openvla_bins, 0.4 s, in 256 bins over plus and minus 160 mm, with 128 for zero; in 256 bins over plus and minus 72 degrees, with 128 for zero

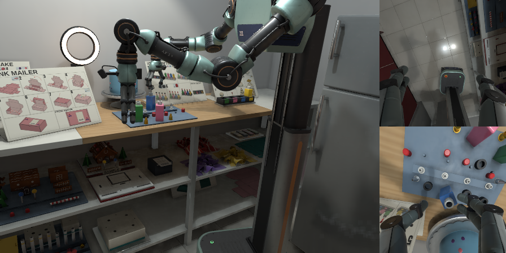R -198 -232 1623, -6 95 32, -66 20 -73, 56, tips 0 -37 145, 12 36 146, -12 35 146. L -191 -46 867, -6 95 32, -23 -32 92, 126, tips 0 75 145, 12 -74 147, -12 -74 147. Base. Camera 466, 6 -95 -32

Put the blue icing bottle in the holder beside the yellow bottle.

109 134 131 130 100 119 113 128 128 128 128 128 128 128 128 128 128 128 128 128 128 128 255 128 128 128 128 128 128 128 128 128 128 128 128
